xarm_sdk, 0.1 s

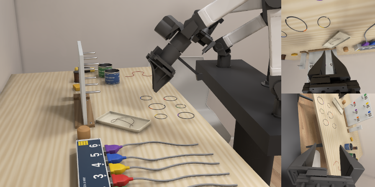R 216 -222 171, 59 51 -63, 79 -20 58, 75. L 442 151 109, 66 4 -75, -4 100 1, 18. Camera 583 1233 476, -7 -94 -33, -100 8 0
right.set_servo_cartesian([216.3, -221.5, 171.4, 137.3, -31.6, 101.3])
right.set_gripper_position(850)
left.set_servo_cartesian([442.4, 151.3, 108.7, 179.2, 41.2, -178.2])
left.set_gripper_position(206)

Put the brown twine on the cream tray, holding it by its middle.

left.set_servo_cartesian([434.0, 151.3, 111.3, 179.1, 40.7, -177.9])
